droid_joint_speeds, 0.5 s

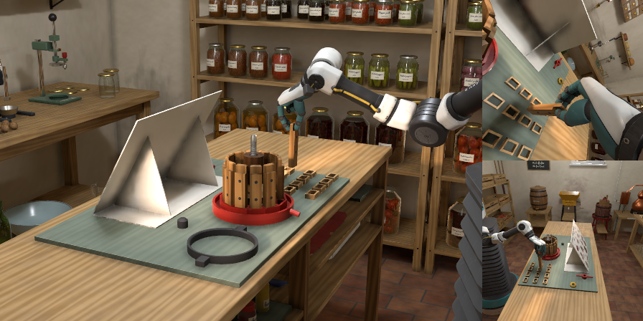R joints 33 41 80 15 -79 2, 523 -589 185, -9 -31 -95, 95 -31 1, 5, tips 15 37 124, 24 57 125, 7 56 126, -10 41 57, -22 41 51. Torso joints 415. Base. Camera 473 1258 639, 10 -95 -29, -99 -11 0

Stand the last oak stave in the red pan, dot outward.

[-0.18, -0.39, 0.67, -0.40, -0.49, 0.17, 1.00, 0.000, 0.000, 0.000, 0.000, 0.000, 0.000, 0.000, 0.000, 0.000, 0.000, 0.002, -0.002, 0.000, 0.000, 0.000, 0.000, 0.000, 0.000, 0.000]
